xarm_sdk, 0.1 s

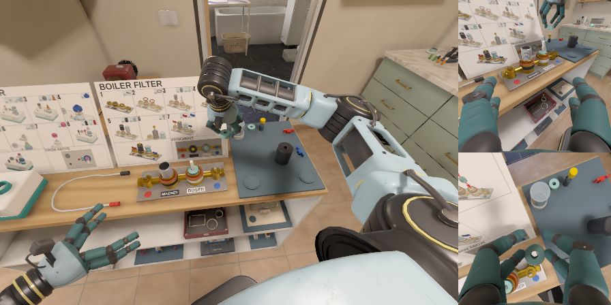R 526 -230 160, 29 -25 -92, -66 -75 0, 27, tips 19 -22 131, 19 21 131, -19 23 131, -19 -23 131. L 380 146 99, 50 -81 -31, -85 -52 0, 112, tips 19 66 131, 19 -66 131, -19 -66 131, -19 66 131. Base. Head -27 49. Camera 122 -36 545, 59 -30 -75, -45 -89 0
right.set_servo_cartesian([526.2, -230.4, 160.2, -179.8, -22.7, -41.3])
right.set_gripper_position(208)
right.move_thumb(18.6, -22.0, 131.4)
right.move_index(18.6, 21.5, 130.8)
right.move_middle(-18.6, 23.2, 131.4)
right.move_ring(-18.6, -23.3, 131.3)
left.set_servo_cartesian([380.3, 145.9, 99.1, -179.5, -72.0, -58.9])
left.set_gripper_position(850)
left.move_thumb(18.6, 66.1, 131.0)
left.move_index(18.6, -66.1, 131.0)
left.move_middle(-18.6, -66.1, 131.0)
left.move_ring(-18.6, 66.1, 131.0)
base.move(0.0, 0.0, 0.0)
head.move(-26.9, 48.8)

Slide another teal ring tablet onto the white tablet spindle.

right.set_servo_cartesian([512.6, -162.6, 166.7, -179.2, -23.6, -30.1])
right.set_gripper_position(211)
right.move_thumb(18.6, -22.2, 131.4)
right.move_index(18.6, 21.8, 130.9)
right.move_middle(-18.6, 13.2, 128.4)
right.move_ring(-18.6, -13.3, 128.3)
base.move(0.0, 0.1, 0.0)
